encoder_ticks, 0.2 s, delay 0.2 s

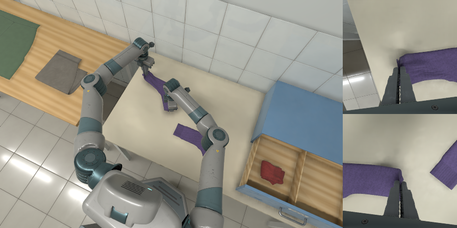R joints 74 -16 -86 58 73 -89 -56, 585 229 51, 0 0 -100, -77 -64 0, 4. L joints 67 48 -65 61 73 -89 14, 703 516 52, 0 0 -100, 8 -100 0, 3. Torso joints 699. Base. Camera 121 -89 1264, 33 23 -92, 57 -82 0
2894,1865,1070,2711,2877,1036,1412,4,2815,2593,1310,2740,2875,1032,2213,3,699,0,0,2048

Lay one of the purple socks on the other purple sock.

2916,1873,1079,2735,2893,1019,1425,5,2830,2601,1314,2763,2878,1007,2227,1,699,0,0,2048
